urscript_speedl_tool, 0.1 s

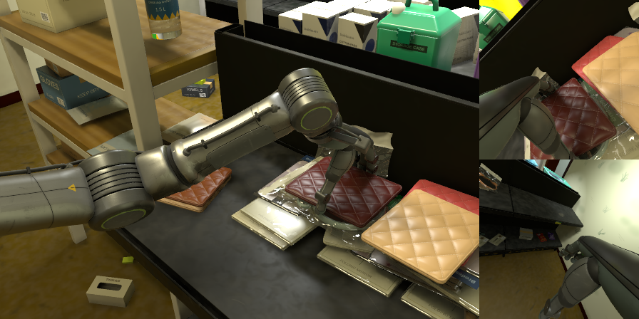R -78 290 -404, 0 100 0, 100 0 -4, 114, tips 18 -13 147, 25 124 148, 5 125 149, -15 125 145, -33 123 122. L 160 546 708, -5 100 0, -71 -4 -71, 114, tips 19 24 141, 25 -134 143, 5 -131 146, -15 -131 141, -34 -124 122. Camera 629, -4 55 84, 100 7 0

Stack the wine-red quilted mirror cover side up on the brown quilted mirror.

speedl(in_tool([0.000, 0.000, 0.000, 0.00, 0.00, 0.00]), a=5) # right
rq_move(0) # right
set_thumb([0.000, 0.000, 0.000]) # right
set_index([0.000, 0.000, 0.000]) # right
set_middle([0.000, 0.000, 0.000]) # right
set_ring([0.000, 0.000, 0.000]) # right
set_little([0.000, 0.000, 0.000]) # right
speedl(in_tool([-0.001, 0.004, -0.037, 0.00, 0.00, 0.00]), a=5) # left
rq_move(0) # left
set_thumb([0.000, 0.000, 0.000]) # left
set_index([0.000, 0.000, 0.000]) # left
set_middle([0.000, 0.000, 0.000]) # left
set_ring([0.000, 0.000, 0.000]) # left
set_little([0.000, 0.000, 0.000]) # left
